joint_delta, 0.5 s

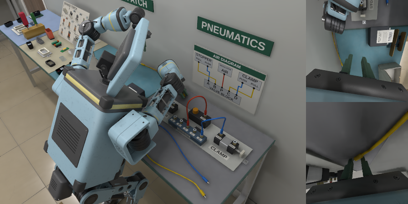R joints 131 -13 -123 51 93 -107 -34, 587 -70 18, 4 -72 -69, 100 4 2, 24. L joints 157 37 -93 92 118 -105 -48, 494 188 279, 0 0 -100, -96 28 0, 27. Torso joints 303. Base. Camera -273 -799 1035, 46 56 -69, 73 -68 -7

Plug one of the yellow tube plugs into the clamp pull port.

R502503505506506496497486 B500500500
